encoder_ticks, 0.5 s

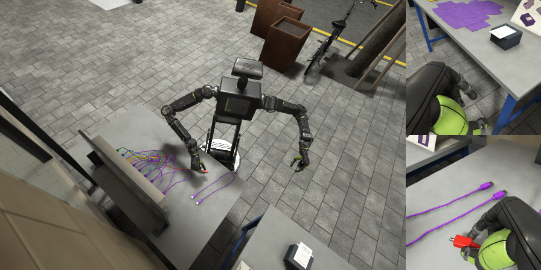R joints 44 57 -69 110 39 -33 82, 487 -143 62, 4 61 -79, 100 -8 -1, 4, tips 16 34 125, 16 59 125, 7 45 62, -10 42 56, -22 42 51. L joints -43 59 48 122 60 -53 64, 398 459 180, 40 -44 -80, -74 -67 0, 18, tips 15 -24 124, 15 -70 125, 7 -43 74, -10 -41 66, -21 -39 59. Torso joints 456. Base. Camera 1045 -154 1310, -57 -3 -82, -17 98 8
2551,2699,1263,3297,2492,1670,2980,4,16,34,125,16,59,125,7,45,62,-10,42,56,-22,42,51,1555,2715,2597,3431,2736,1449,2778,18,15,-24,124,15,-70,125,7,-43,74,-10,-41,66,-21,-39,59,456,0,0,2048

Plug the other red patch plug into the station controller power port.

2508,2752,1297,3394,2441,1635,3043,0,17,48,120,18,45,120,7,45,62,-10,44,55,-21,41,51,1555,2715,2598,3432,2736,1449,2778,18,15,-24,124,15,-70,125,7,-43,74,-10,-41,66,-22,-39,59,456,0,0,2048
